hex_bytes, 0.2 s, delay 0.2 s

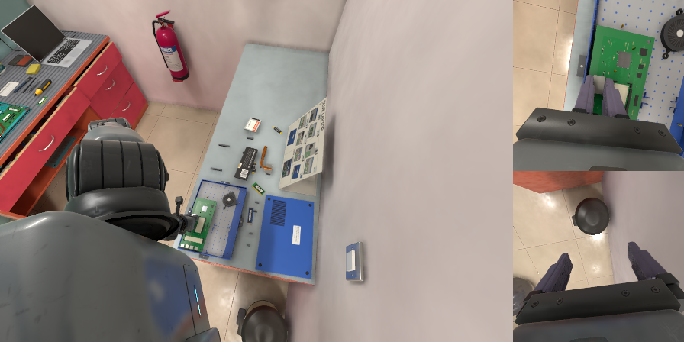R 31 801 -288, 10 99 7, 98 -9 -17, 94. L -282 912 240, 8 91 42, 98 1 -19, 19. Base. Head 70 63. Camera 961, 0 89 46, 100 0 0

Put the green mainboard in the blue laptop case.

8008008008008008000007DB806849800800800A3A800800800800800
